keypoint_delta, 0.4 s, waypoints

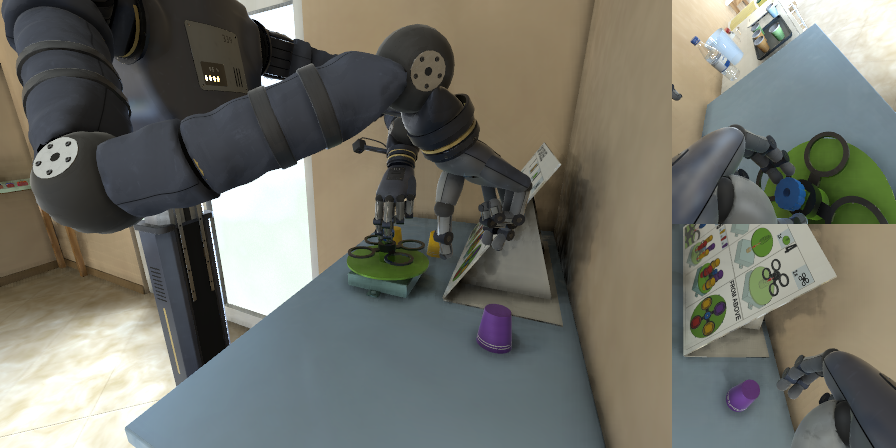R 164 152 377, 0 100 0, 93 -1 37, 60, tips 15 10 124, 24 84 125, 6 84 125, -10 40 66, -21 39 59. L 101 224 639, 0 100 1, 36 -1 93, 36, tips 15 -21 124, 24 -72 125, 6 -73 126, -10 -40 66, -21 -39 60. Base. Camera 336, -1 30 95, 100 4 0

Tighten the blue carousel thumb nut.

R500501500495499498504499502t500500500i500501500m500500500r500500500l500500499 L498500501467501496532500500t500500500i500500500m500500500r500500500l500500500 B500500500
